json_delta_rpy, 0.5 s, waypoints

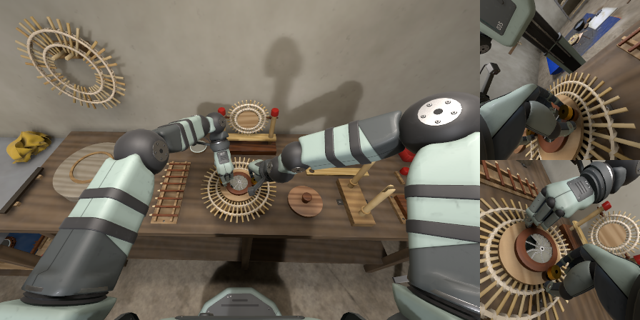R 503 -54 83, 0 0 -100, 90 43 -1, 19, tips 13 17 104, 12 61 105, 6 36 63, -8 34 55. L 512 59 78, -1 -1 -100, 95 31 -2, 19, tips 12 -17 104, 13 -61 105, 5 -37 62, -9 -34 55. Base. Head 0 50. Camera 133 -2 649, 63 0 -77, 0 -100 0

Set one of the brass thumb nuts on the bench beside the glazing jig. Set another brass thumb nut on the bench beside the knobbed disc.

{"right": {"position": {"x": 1.1, "y": 0.5, "z": 0.2}, "rotation": {"roll": 0.1, "pitch": -0.4, "yaw": -14.4}, "thumb": {"thumb_x": 0.3, "thumb_y": 0.1, "thumb_z": 0.0}, "index": {"index_x": 0.4, "index_y": -0.5, "index_z": 0.0}, "middle": {"middle_x": 0.0, "middle_y": 0.1, "middle_z": 0.2}, "ring": {"ring_x": 0.0, "ring_y": -0.2, "ring_z": -0.4}}, "left": {"position": {"x": -0.5, "y": 0.4, "z": 0.2}, "rotation": {"roll": 0.0, "pitch": 0.0, "yaw": -14.1}, "thumb": {"thumb_x": -0.7, "thumb_y": -0.5, "thumb_z": 0.0}, "index": {"index_x": -0.1, "index_y": 0.1, "index_z": 0.0}, "middle": {"middle_x": 0.0, "middle_y": -0.3, "middle_z": -0.3}, "ring": {"ring_x": 0.0, "ring_y": 0.0, "ring_z": 0.1}}, "base": {"forward": -0.1, "left": 0.5, "turn_left": 0.0}, "head": {"pan": 0.2, "tilt": 0.0}}
